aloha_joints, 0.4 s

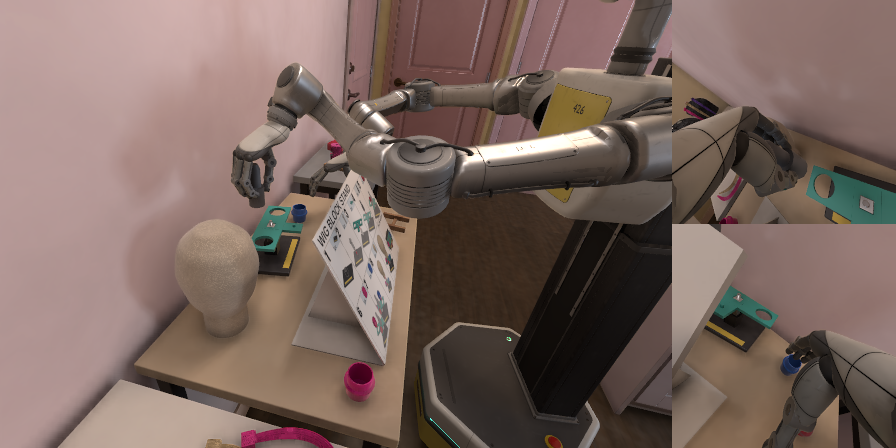R joints 65 55 -66 104 -131 65 -111, 639 -144 119, 0 9 -100, 100 2 0, 104, tips 8 -19 128, 25 122 129, 6 122 130, -11 123 126. L joints 75 26 -56 73 37 -109 98, 793 133 250, -1 0 -100, -64 -77 1, 29, tips 15 -28 134, 25 -73 135, 7 -73 136, -11 -68 131. Torso joints 658. Base. Camera 556 786 558, 7 -86 -50, -99 -11 5
[1.305, 0.445, -0.973, 1.277, 0.647, -1.896, 1.712, 0.28, 0.015, -0.028, 0.134, 0.025, -0.073, 0.135, 0.007, -0.073, 0.136, -0.011, -0.068, 0.131, 1.128, 0.964, -1.149, 1.809, -2.289, 1.139, -1.940, 1.00, 0.008, -0.019, 0.128, 0.025, 0.122, 0.129, 0.006, 0.122, 0.130, -0.011, 0.123, 0.126, 0.658, 0.000, 0.000, 0.000]

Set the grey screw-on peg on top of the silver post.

[1.364, 0.159, -1.039, 0.877, 0.626, -1.882, 1.957, 0.14, 0.015, -0.042, 0.131, 0.024, -0.065, 0.133, 0.006, -0.067, 0.134, -0.011, -0.068, 0.131, 1.128, 0.964, -1.149, 1.809, -2.289, 1.139, -1.940, 1.00, 0.008, -0.019, 0.128, 0.025, 0.122, 0.129, 0.006, 0.122, 0.130, -0.011, 0.122, 0.127, 0.658, 0.000, 0.000, 0.000]
